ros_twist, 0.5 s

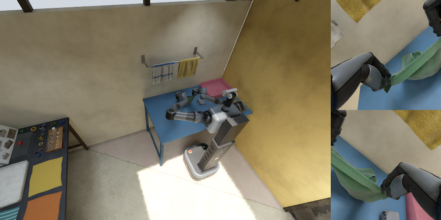R 566 5 204, 17 1 -98, 98 7 17, 0, tips 16 38 124, 24 49 125, 6 50 126, -13 47 121. L 566 212 205, 17 -2 -98, -98 10 -18, 0, tips 15 -36 123, 24 -52 125, 6 -51 125, -13 -47 121. Base. Camera -576 883 1469, 60 -26 -75, -35 -94 5

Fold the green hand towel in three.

right_twist: {linear: {x: 0.000, y: -0.001, z: 0.010}, angular: {x: 0.00, y: 0.00, z: 0.02}}
right_gripper: {position: 0.000}
right_thumb: {thumb_x: 0.000, thumb_y: 0.000, thumb_z: 0.000}
right_index: {index_x: 0.000, index_y: 0.000, index_z: 0.000}
right_middle: {middle_x: 0.000, middle_y: 0.000, middle_z: 0.000}
right_ring: {ring_x: 0.000, ring_y: 0.000, ring_z: 0.000}
left_twist: {linear: {x: 0.001, y: -0.001, z: 0.010}, angular: {x: 0.00, y: 0.00, z: 0.00}}
left_gripper: {position: 0.000}
left_thumb: {thumb_x: 0.000, thumb_y: 0.000, thumb_z: 0.000}
left_index: {index_x: 0.000, index_y: 0.000, index_z: 0.000}
left_middle: {middle_x: 0.000, middle_y: 0.000, middle_z: 0.000}
left_ring: {ring_x: 0.000, ring_y: 0.000, ring_z: 0.000}
cmd_vel: {linear: {x: 0.000, y: 0.000}, angular: {z: 0.000}}
